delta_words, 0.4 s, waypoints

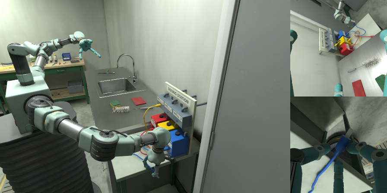R 25 721 617, -17 99 4, -75 -10 -65, 33, tips 0 -24 146, 21 13 146, -21 12 146. L -402 188 1199, 57 38 -73, -81 43 -40, 142, tips 0 82 147, 71 -41 147, -71 -41 147. Base. Camera 1580, -1 42 91, 100 2 0

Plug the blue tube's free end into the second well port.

R down 2 tipaway 0 close 5t500504500i497498500m503498500 L right 0 tipaway 0 B500500500
